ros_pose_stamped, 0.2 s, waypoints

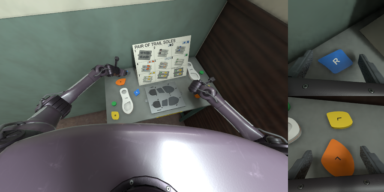R 496 -409 912, 34 -59 -73, -87 -49 0, 87. L 682 191 887, 64 -28 -72, -40 -92 0, 83. Base. Camera 119 2 1533, 45 2 -89, 4 -100 0
right_pose: {position: {x: 0.4956, y: -0.4087, z: 0.9117}, orientation: {x: 0.804, y: -0.469, z: 0.317, w: 0.185}}
right_gripper: {position: 0.0874}
left_pose: {position: {x: 0.6819, y: 0.1909, z: 0.8874}, orientation: {x: 0.908, y: -0.192, z: 0.366, w: 0.075}}
left_gripper: {position: 0.0835}
base: {forward: 0.0000, left: 0.0000, turn_left: 0.000}

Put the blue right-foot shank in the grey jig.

right_pose: {position: {x: 0.4956, y: -0.4085, z: 0.9118}, orientation: {x: 0.804, y: -0.469, z: 0.317, w: 0.185}}
left_pose: {position: {x: 0.6812, y: 0.1910, z: 0.8795}, orientation: {x: 0.907, y: -0.191, z: 0.367, w: 0.075}}
base: {forward: 0.0000, left: -0.0002, turn_left: 0.000}
